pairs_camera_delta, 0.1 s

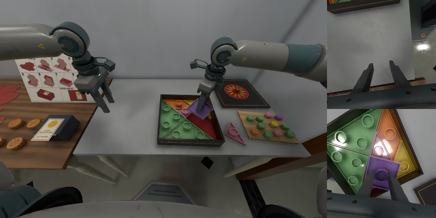R 191 -16 549, 0 65 76, 63 -59 51, 40. L -247 -17 490, 0 66 75, -4 75 -66, 49. Base. Camera 1289, 0 -66 -75

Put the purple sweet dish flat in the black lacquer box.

R: position x=+3 y=+16 z=-8 rotation rx=-0.4 ry=+1.5 rz=+1.5 grip=-15 | L: position x=+0 y=+0 z=+0 | base forward=+0 left=+0 turn_left=+0.0
